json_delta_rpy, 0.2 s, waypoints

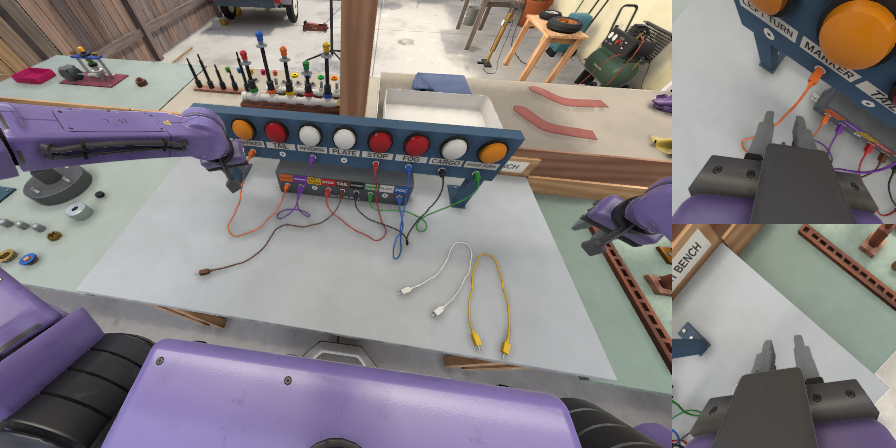R 472 -544 183, 39 -32 -87, -64 -77 0, 29. L 568 349 185, 48 19 -86, 38 -93 0, 29. Base. Head 7 56. Camera 121 9 624, 55 7 -83, 12 -99 0

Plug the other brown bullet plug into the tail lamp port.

{"right": {"position": {"x": -0.2, "y": 0.0, "z": 0.4}}, "left": {"position": {"x": -54.8, "y": 8.7, "z": -5.6}, "rotation": {"roll": 0.0, "pitch": 0.5, "yaw": 13.0}}, "base": {"forward": 0.2, "left": 0.0, "turn_left": 0.0}}
